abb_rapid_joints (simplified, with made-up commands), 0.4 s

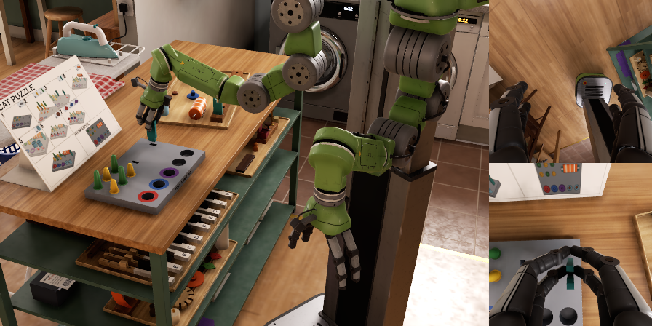R joints 59 -10 52 65 148 105 -125, 338 -624 105, 19 -28 -94, -84 -54 0, 0, tips 18 -6 146, 18 7 146, -18 11 147, -18 -11 148. L joints 18 -33 94 56 74 -164 146, 424 309 226, 0 0 -100, 0 -100 0, 126, tips 18 74 147, 18 -74 147, -18 -74 147, -18 74 147. Torso joints 829. Base. Camera 1089 948 1016, -50 -69 -53, -81 59 1
T_ROB_R: MoveAbsJ [59.5,-10.0,51.5,65.3,147.9,105.2,-125.2], v10, fine, tool0;
T_ROB_R: g_MoveTo 0.0;
T_ROB_R: Set_thumb [18.4,-6.3,145.9];
T_ROB_R: Set_index [18.4,7.0,146.0];
T_ROB_R: Set_middle [-18.4,10.5,147.5];
T_ROB_R: Set_ring [-18.4,-11.2,147.7];
T_ROB_L: MoveAbsJ [18.1,-32.8,94.4,56.5,74.5,-164.2,146.3], v10, fine, tool0;
T_ROB_L: g_MoveTo 126.1;
T_ROB_L: Set_thumb [18.4,74.0,146.6];
T_ROB_L: Set_index [18.4,-74.1,146.5];
T_ROB_L: Set_middle [-18.4,-74.1,146.5];
T_ROB_L: Set_ring [-18.4,74.1,146.5];
Set_torso [828.8];
Set_base [0.0,0.0,0.0];

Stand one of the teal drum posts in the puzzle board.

T_ROB_R: MoveAbsJ [59.3,-10.2,50.0,65.4,149.1,102.4,-124.3], v40, fine, tool0;
T_ROB_R: Set_thumb [18.4,-4.6,145.2];
T_ROB_R: Set_index [18.4,3.9,145.1];
T_ROB_R: Set_middle [-18.4,2.3,144.9];
T_ROB_R: Set_ring [-18.4,-2.7,144.8];
Set_base [0.1,0.1,0.0];
